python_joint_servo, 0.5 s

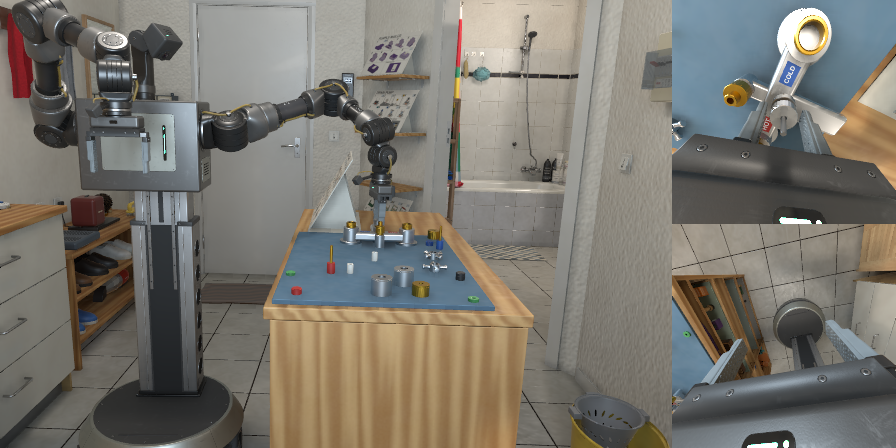R joints 141 -12 -121 91 -44 48 -161, 453 61 1144, 0 0 -100, 0 -100 0, 110. L joints 58 128 -91 100 -61 15 164, 44 730 945, 0 -1 -100, -99 -15 0, 45. Torso joints 734. Base. Camera 1725 524 1292, -98 4 -21, 3 100 3
right.servo_j([2.457, -0.201, -2.119, 1.595, -0.763, 0.845, -2.804])
right.gripper.move(0.110)
left.servo_j([1.014, 2.240, -1.580, 1.746, -1.061, 0.261, 2.859])
left.gripper.move(0.045)
torso.move(0.734)
base.move(0.000, 0.000, 0.000)

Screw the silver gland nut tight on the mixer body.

left.servo_j([0.947, 2.239, -1.585, 1.755, -0.994, 0.282, 2.462])
left.gripper.move(0.002)
